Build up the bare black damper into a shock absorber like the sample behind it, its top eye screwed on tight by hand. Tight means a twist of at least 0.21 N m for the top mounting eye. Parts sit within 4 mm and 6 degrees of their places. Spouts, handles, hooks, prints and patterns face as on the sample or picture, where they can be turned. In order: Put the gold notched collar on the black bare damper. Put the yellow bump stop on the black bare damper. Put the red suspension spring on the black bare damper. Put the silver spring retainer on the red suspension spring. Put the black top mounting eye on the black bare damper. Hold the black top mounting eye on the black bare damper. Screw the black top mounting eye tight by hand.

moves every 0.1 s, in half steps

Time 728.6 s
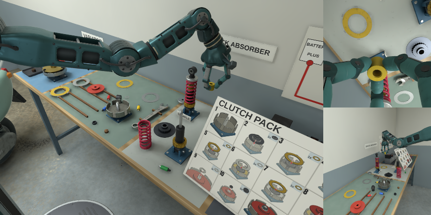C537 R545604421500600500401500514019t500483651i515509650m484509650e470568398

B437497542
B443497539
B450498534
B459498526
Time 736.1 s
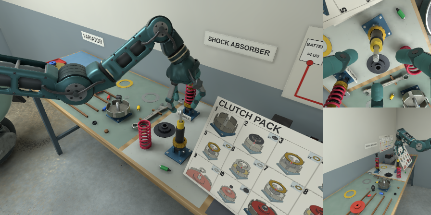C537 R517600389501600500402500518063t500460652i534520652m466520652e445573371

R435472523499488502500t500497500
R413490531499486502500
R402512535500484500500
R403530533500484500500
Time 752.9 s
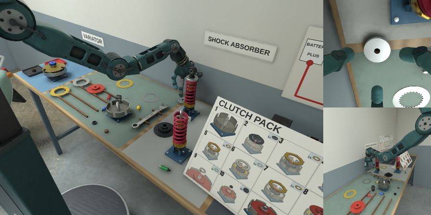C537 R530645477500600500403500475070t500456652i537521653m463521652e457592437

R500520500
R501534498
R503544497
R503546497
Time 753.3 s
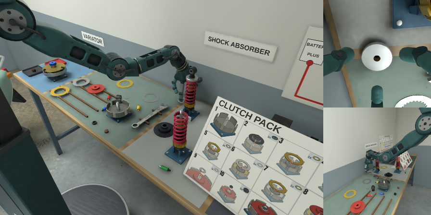C537 R530652477500600500403500475070t500456652i537521653m463521652e457592437

R501542498
R500534500
R500524500
R500512500
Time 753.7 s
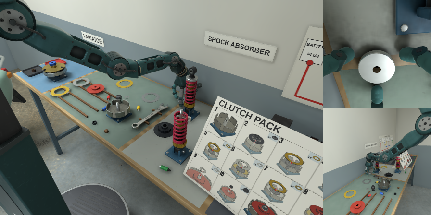C537 R530659476500600500403500475070t500456652i537521653m463521652e458591437

hold
hold
Rt500505500i495497500m505497500
Rt500511500i490494500m510494500
Rt500512500i490494500m510494500
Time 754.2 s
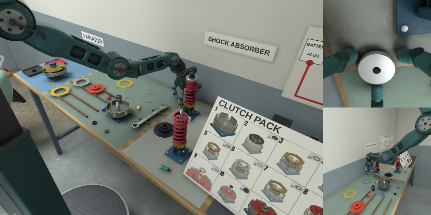C537 R530659476500600500403500475056t500464652i531518653m469518653e458591437

Rt500504499i494496499m506497499
Rt500515495i481489492m519489492
Rt500522491i472484486m528484486
R500492500t500524491i472484485m529483485
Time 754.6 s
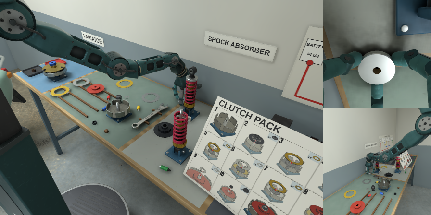C537 R530659476500600500403500475046t500469651i527515652m473516651e458591437

R500478500i472484485
R500458500500502500500t500521491i473484486m527484486
R500438500t500520492i474485487m526485487
R499418502t500519493i475486488m525486488
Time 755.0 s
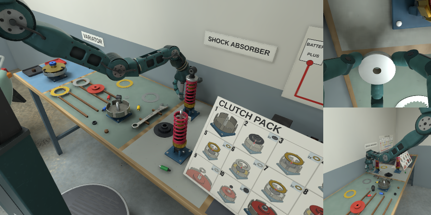C537 R530649476500600500403500476045t500469651i527515652m473515651e457592437

R499402502499502502500
R500392500t500518493i476486489m524486489
R500390500500502500500i477486489m523486489
R500390500500504500500
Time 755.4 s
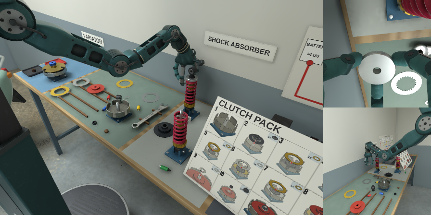C537 R530627476500600500403500477046t500469651i527515652m473516651e459589438

R500390500t500517493
R501390496499504502500
R499392489499504502500
R500394479500506500500
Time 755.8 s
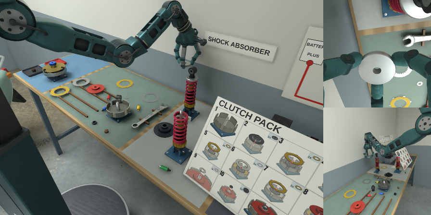C537 R530604475500600500402500480046t500469651i527515652m473516651e464581441

R499396467500508500500
R499406452500512500500
R499418433499516502500
R496442415499518502500
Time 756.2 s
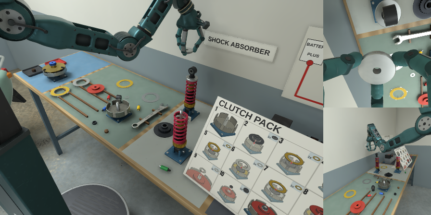C537 R530585464500600500401500490046t500469651i527515652m473516651e469573439

R497466400499520502500
R497488392500522500500
R497502392500524500500
R496520397499524502500
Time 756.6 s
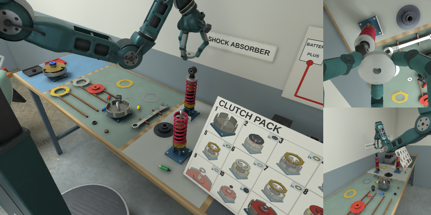C537 R529583442501600500400501506046t500469651i527515652m473516651e472576429

R496542407499522502500
R497566421499520502500
R497586439499516502500
R498598459500512500500
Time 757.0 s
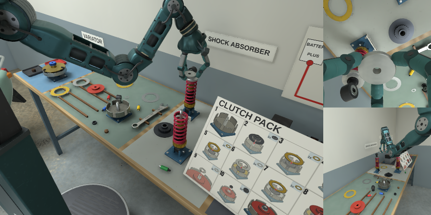C537 R529598426500600500402500519046t500469651i527515652m473516651e469587419

R499604473500508500500
R500606484498506499500
R499608492498506499500
R500602497
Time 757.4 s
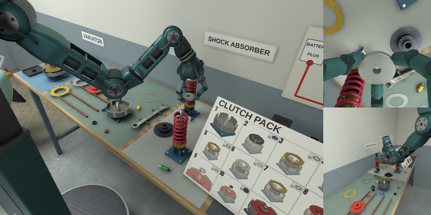C537 R529621423500600500403500524046t500469651i527515652m473516651e460599415

R498590499500502500500
R499572502500502500500
R500552500
R500530500
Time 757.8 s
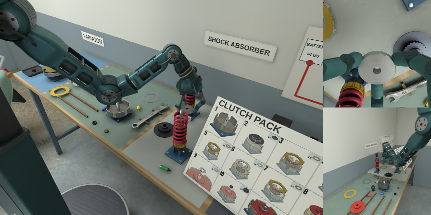C537 R529634423500600500403500525046t500469651i527515652m473516651e454604414

hold
hold
hold
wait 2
R500492500e500492500
